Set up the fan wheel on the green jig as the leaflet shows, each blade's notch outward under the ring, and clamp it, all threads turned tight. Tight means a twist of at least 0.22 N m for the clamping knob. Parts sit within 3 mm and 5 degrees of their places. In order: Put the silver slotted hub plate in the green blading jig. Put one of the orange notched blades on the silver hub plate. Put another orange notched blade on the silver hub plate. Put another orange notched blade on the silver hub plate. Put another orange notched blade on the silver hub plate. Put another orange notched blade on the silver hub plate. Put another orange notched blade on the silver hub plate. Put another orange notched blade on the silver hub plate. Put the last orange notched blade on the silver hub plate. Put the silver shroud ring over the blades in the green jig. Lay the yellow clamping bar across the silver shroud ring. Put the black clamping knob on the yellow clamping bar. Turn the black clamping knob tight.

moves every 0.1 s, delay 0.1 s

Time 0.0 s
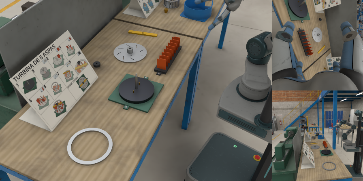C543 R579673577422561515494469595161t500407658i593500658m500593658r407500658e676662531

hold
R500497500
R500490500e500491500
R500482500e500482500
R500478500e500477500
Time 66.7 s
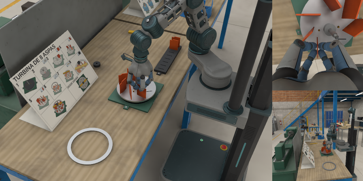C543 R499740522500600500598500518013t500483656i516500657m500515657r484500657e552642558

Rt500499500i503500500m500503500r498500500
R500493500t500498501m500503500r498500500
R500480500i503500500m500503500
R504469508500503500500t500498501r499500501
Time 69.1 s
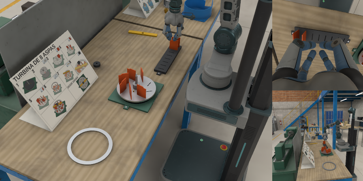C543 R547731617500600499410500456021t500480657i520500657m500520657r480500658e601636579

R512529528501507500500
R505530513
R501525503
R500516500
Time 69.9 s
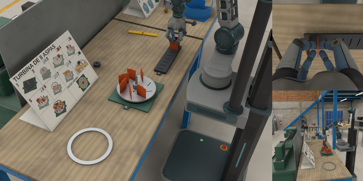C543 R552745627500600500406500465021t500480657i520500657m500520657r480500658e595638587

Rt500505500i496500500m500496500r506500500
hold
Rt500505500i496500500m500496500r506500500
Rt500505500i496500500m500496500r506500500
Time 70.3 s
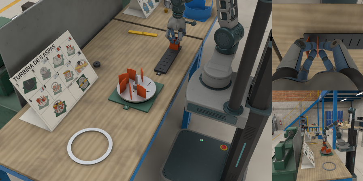C543 R552745627500600500406500465014t500484657i517500657m500517657r485500658e595638587

Rt500505500i496500500m500496500r506500500
Rt500505500i496500500m500501500r501500499
Rt500503498i495500498m500495498r506500497
Rt500508494i487500492m500486492r515500491
Rt500513491i480500487m500478487r523500486
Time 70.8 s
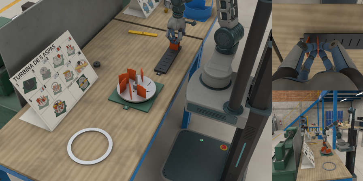C543 R552745627500600500406500465009t500488658i515500658m500516658r488500658e595638587

Rt500514492i479500487m500478487r523500486
R500493500i481500488m500480488
R500481500
R498467495500501500500
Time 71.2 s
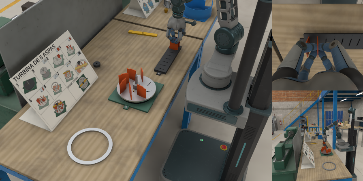C543 R552744627500600500406500465005t500489656i512500656m500513656r490500657e596638586

R495454487500503500500
R489452475499511500500
R483458461499522500500
R478470451499533499500
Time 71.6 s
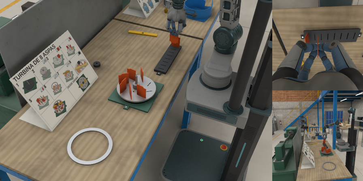C543 R549727622499600500404500472005t500489656i512500656m500513656r490500657e602636579

R475481445499541499500
R475490443499545500500
R476496443499548500500
R476499445499549500500
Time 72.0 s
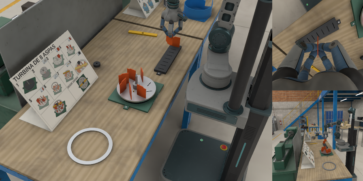C543 R540718600500600501404500527005t500489656i512500656m500513656r490500657e605636574

R476500446498549500500
R477500447498549501500
R478499447499549501500
R477499446499549500500
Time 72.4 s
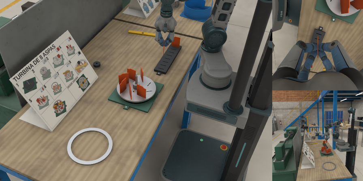C543 R530717577500600501445499584005t500489656i512500656m500513656r490500657e600636577

R476500444499549500500e466497495
R475500442499547500500
R476500440499545501500
R473504441499538501500
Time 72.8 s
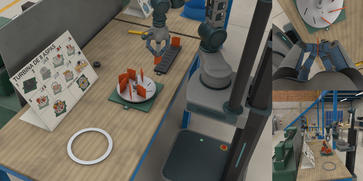C543 R520717554501600501513499599005t500489656i512500656m500513656r490500657e586636576

R474511443499530501500
R482524455499520501500
R490541475
R496545491
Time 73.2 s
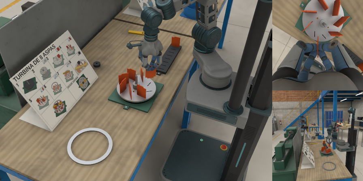C543 R510722532500600501555499583005t500489656i512500656m500513656r490500657e569637568

R500535499
R501520500
R500508501
R500502501
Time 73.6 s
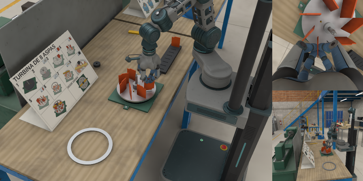C543 R509736529500600501557499582005t500489656i512500656m500513656r490500657e563639564

hold
hold
R501500499
R502501499
R501501499
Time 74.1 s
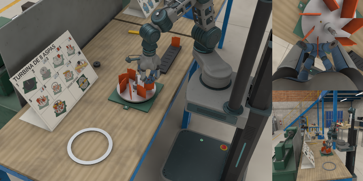C543 R509737529500600500556500583005t500489656i512500656m500513656r490500657e563639564

R500501500
R500502500
R500504500
R500505500
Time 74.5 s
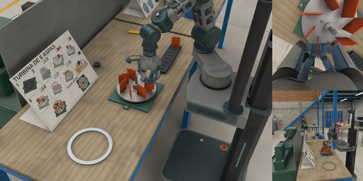C543 R509737529500600500556500583005t500489656i512500656m500513656r490500657e563639564

R500505500
R501506500
R501507501t500512493i482500489m499481489r522500486
R501508501m499481489
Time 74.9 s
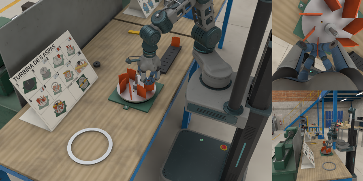C543 R509738529500600500556500583004t500489656i512500656m500512656r490500657e563639563

Rm499481489
hold
hold
R501501502
R501497502
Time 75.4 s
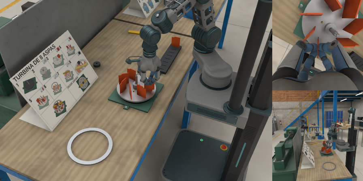C543 R509738529500600500556500583004t500489656i512500656m500512656r490500657e563639563

R501496501
hold
hold
hold
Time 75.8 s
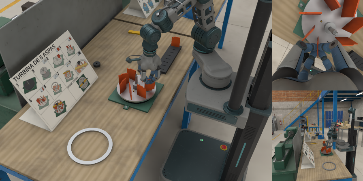C543 R509737529500600500556500583004t500489656i512500656m500512656r490500657e564639564

R500500499
R499501498
hold
R500501500
R500502501
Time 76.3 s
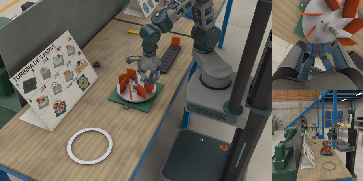C543 R509737529500600500556500583004t500489656i512500656m500512656r490500657e563639564

R500504500
R500504500
R500504500
R500504500
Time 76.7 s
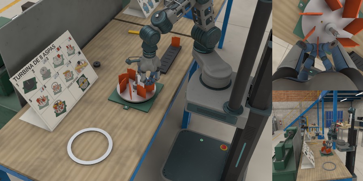C543 R509739529500600500556500583004t500489656i512500656m500512656r490500657e563639563

R500504500
hold
hold
Rt500510495i486500492m500485491r517500490
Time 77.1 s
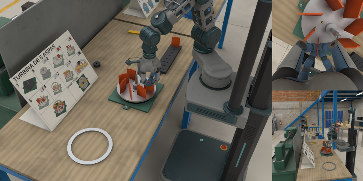C543 R509740529500600500556500583004t500489656i512500656m500512656r490500657e562640563

Rt500503498i495500497m500495497r506500497
Rt500499500i501500500m500501500r499500500
Rt500497500i503500500m500503500r497500500
Rt500495500i505500500m500505500r495500500
Rt500493500i507500500m500507500r492500499
Rt500493501i508500501m500507501r491500500
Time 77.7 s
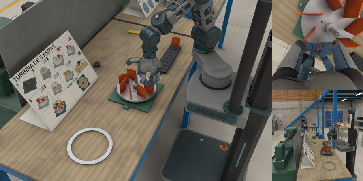C543 R509740529500600500556500583011t500486656i515500656m500516656r486500657e562640563

Rt500496501i503500501m500503501r495500500
R500498500t500499501i500500501m500500501
R500486500r501500500
R501474503
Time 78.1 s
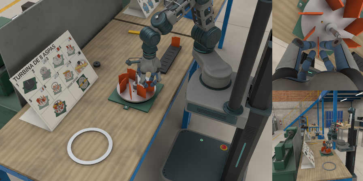C543 R509740529500600500556500583022t500480657i521500657m500521657r479500657e562640563

R506466515500495500500
R512467529500487500500
R519480544500477500500
R523495554500468499500
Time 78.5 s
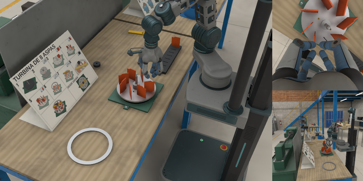C543 R512727535499600500549500587021t500480658i520500657m500520657r480500657e571637569

R525502558501461499500
R525503558501457500500
R525503557501454500500
R524503556501453500500
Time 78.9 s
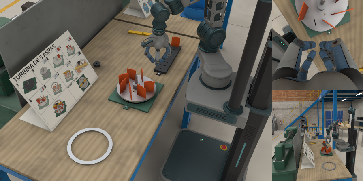C543 R522726558499600500497500600021t500480658i520500657m500520657r480500657e587635577

R523503554501452499500
R523502553501452499500
R523502554501452500500
R523503555501452500500
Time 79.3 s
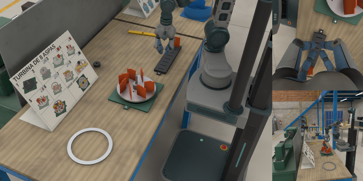C543 R532727581500600499433500575021t500480658i520500657m500520657r480500657e599636577

R524503556501452500500
R524503558502453499500
R525503559502457500500
R525504559501462500500
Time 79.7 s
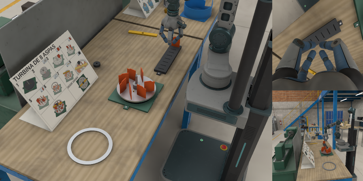C543 R543728605500600499401500514021t500480658i520500657m500520657r480500657e602635576

R524509558501470500500e494505519
R522516554502478500500
R516526539502488500500
R508532522
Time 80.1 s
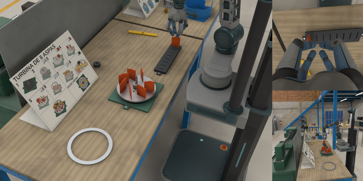C543 R553732629500600499405499469021t500480658i520500657m500520657r480500657e600637583

R502530509
R500522503
R499511500
hold
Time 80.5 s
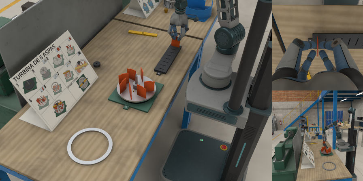C543 R556744635500600500406500465021t500480658i520500657m500520657r480500657e596639590

hold
hold
Rt500506500i496500500m500495500r504500500
hold
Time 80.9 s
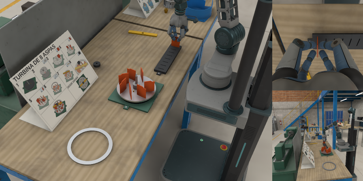C543 R555745635500600500406500465021t500480658i520500657m500520657r480500657e595640590

Rt500506500i495500500m500495500r504500500
Rt500506500i495500500m500495500r504500500
Rt500506500i495500500m500495500r504500500
Rt500501499i498500500m500499500r504500500
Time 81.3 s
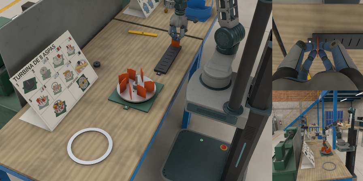C543 R555745635500600500406500466008t500487658i515500658m500514658r485500657e595640590

Ri501500500r505500500
Rt500506497i495500497m500494497r504500498
R500501500t500512495i486500493m500485493r511500494
Rt500517492i478500487m500478487r518500488
R500498500t500517491i476500486m500476486r521500487
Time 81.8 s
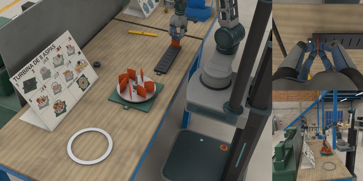C543 R555745635500600500406500466005t500489658i513500657m500513658r488500657e595640590

R500487500i478500487
R499473498
R495458490500502500500
R490450481500505499500
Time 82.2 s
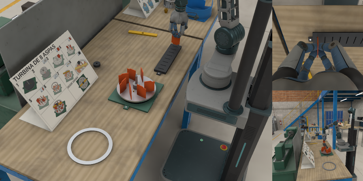C543 R555737634500600500406500466003t500490658i512500657m500512657r489500657e597638587

R483454466499513499500
R477464453499522500500
R473477445499529500500
R471487441499533500500
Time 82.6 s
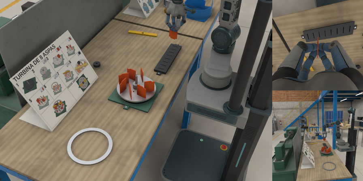C543 R547719619500600501401500489003t500490658i512500657m500512657r489500657e603636577

R470494440499537500500
R470498439499539500500
R471500439498540500500
R471500439498541500500
